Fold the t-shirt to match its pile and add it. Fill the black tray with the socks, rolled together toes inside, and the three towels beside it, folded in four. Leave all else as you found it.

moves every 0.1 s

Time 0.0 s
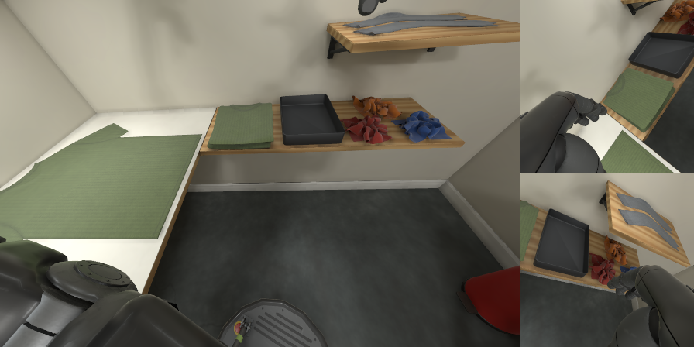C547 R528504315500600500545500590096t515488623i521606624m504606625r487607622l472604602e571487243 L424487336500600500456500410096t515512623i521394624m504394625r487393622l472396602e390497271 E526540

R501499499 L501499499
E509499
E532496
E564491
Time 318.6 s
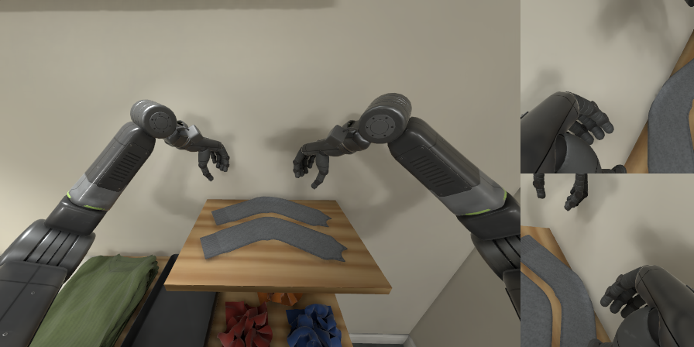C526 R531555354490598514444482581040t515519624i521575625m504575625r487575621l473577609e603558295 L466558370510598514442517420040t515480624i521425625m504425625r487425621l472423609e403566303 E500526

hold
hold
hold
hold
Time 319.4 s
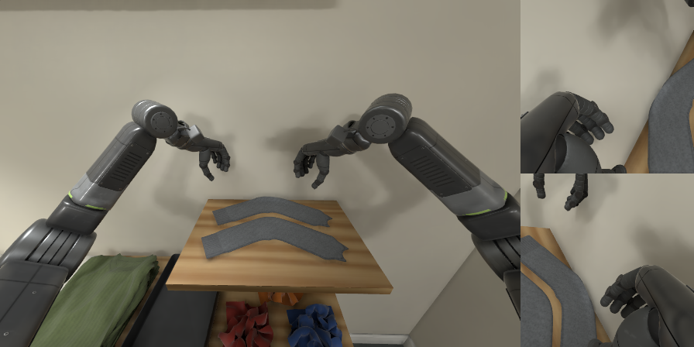C526 R531555355490598514444482581040t515519624i521575625m504575625r487575621l473577609e604558295 L466558370510598514442517420040t515480624i521425625m504425625r487425621l472423609e405566304 E500526

E500511
E500529
E500541
E500536
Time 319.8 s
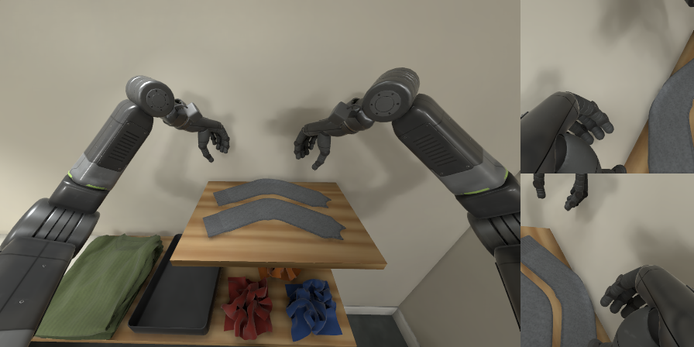C532 R531553355490598514444482581040t515519624i521575625m504575625r487575621l473577609e604555296 L466555371510598514442517420040t515480624i521425625m504425625r487425621l472423609e405563304 E500532

hold
hold
hold
hold
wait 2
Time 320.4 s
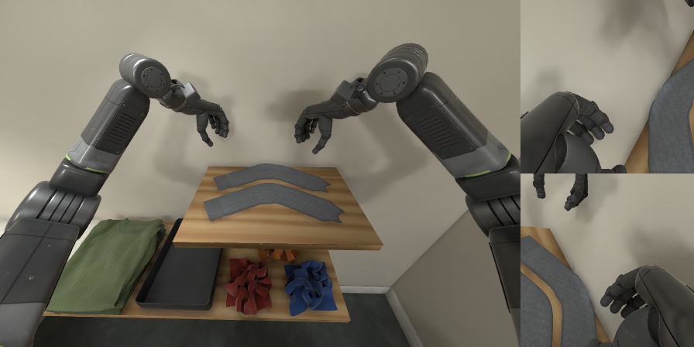C535 R531552356490598514444482581040t515519624i521575625m504575625r487575621l473577609e604554296 L466554371510598514442517420040t515480624i521425625m504425625r487425621l472423609e405562305 E500535

R502503500500498500500t500501500i500499500m500499500l500499500 L500503498500502500500m500501500r500501500
R504508501499496499500i499500500m500501500r500496500l500496500 L501507498499504501500m500500501r500504500l500504500
R507513503498494498500t500506499i500497500m500499500 L501512497499507502500t500494500i500503500m500501500
R508515504498492498500t500502500i500498500m500498500r500499500l500498500 L501514497498509502500t500498500i500502500m500502500r500501500l500501500
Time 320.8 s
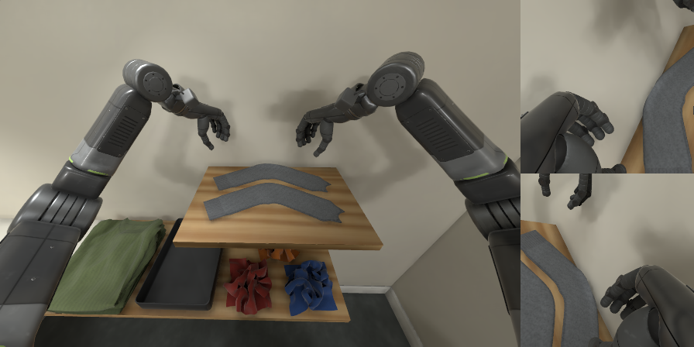C535 R533555356490599513440484579039t515521624i521574625m504575625r487572621l472574609e605556296 L467557371509599513438516423039t515480624i521426625m504426626r487428621l472426609e405563305 E500535

R509517505498491498500t500503500m500499500r500499500l500499500 L501516496498510502500t500498500i500501500r500501500l500501500
R509518504499491498500t501509498i500495499m500497499 L501516496498510502500t500492498i500504499m500504499
R509518504499491498500t500499500i500500501m500501500 L502516496498510502500t500499500i501500500m500501500
R509518504498491498500t500506499i500496500m500498500 L501515496498510502500t500493499i500504500m500502500
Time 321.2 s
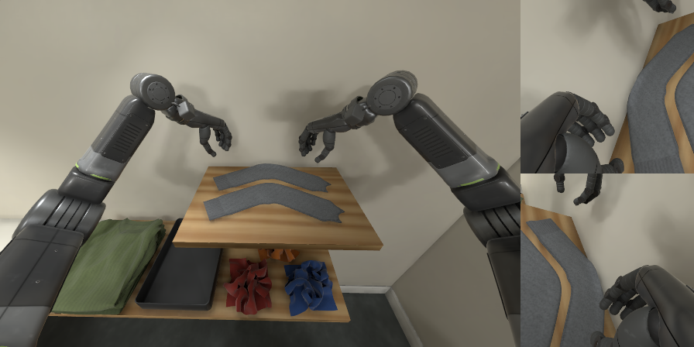C535 R537563359492599509429488570031t515526623i521571625m504572625r487571621l472573609e606560294 L467564370508599508426511433030t515474623i521429625m504429625r487429621l472427609e405566304 E500535

R509517504498491497500t499496501i500501500m500499501 L501516496498510503500t500504501i500500501
R509517504498491497500t500502500i500497499m500499500 L501517496498510503500t500498500i500501500
R508518505498492498500t500496501i500501500m500499500 L501516496498509502500t500504501
R508518504498492498500m500499500 L501516496498509502500
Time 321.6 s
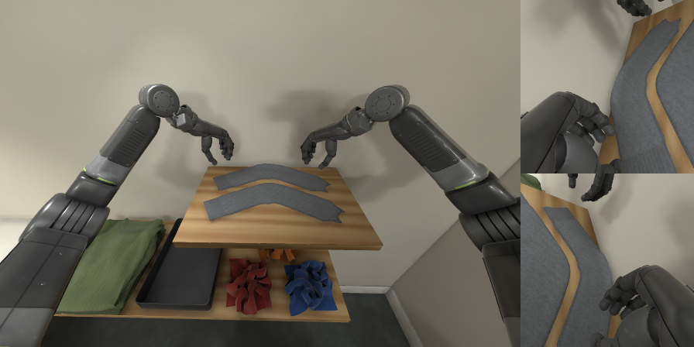C535 R541571361495600505421493561030t515525624i521569625m504571625r487571621l472573609e606563294 L467572368505600505418507443029t515474624i521430625m504430625r487429621l472427609e405569304 E500535

R508517504498491498500 L501516496498510502500
R508517504498491498500 L501515496499510502500
R508516504499492498500 L501514497499509502500
R506513503499493498500 L501512497499507502500
